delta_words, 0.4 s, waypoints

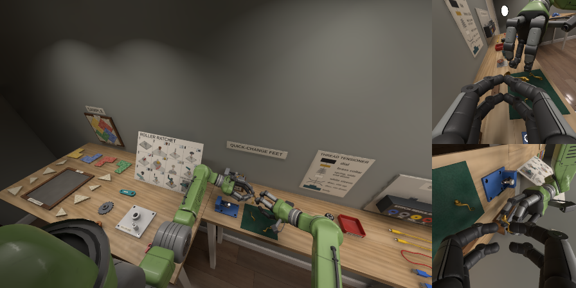R 198 602 382, -58 44 69, -43 -88 20, 16, tips 18 -16 131, 18 16 131, -18 16 130, -18 -16 130. L 165 614 427, 91 34 -23, -32 24 -92, 0, tips 18 6 147, 18 -7 147, -18 -6 146, -18 6 146. Base. Camera 708, 0 59 81, 100 0 0

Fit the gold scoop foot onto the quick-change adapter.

R left 16 down 13 away 19 tipaway 2 cw 4 tipleft 6t500500500i500499500m500500500r500500500 L right 0t500494498i500509496m500508497r500492497 B500500500
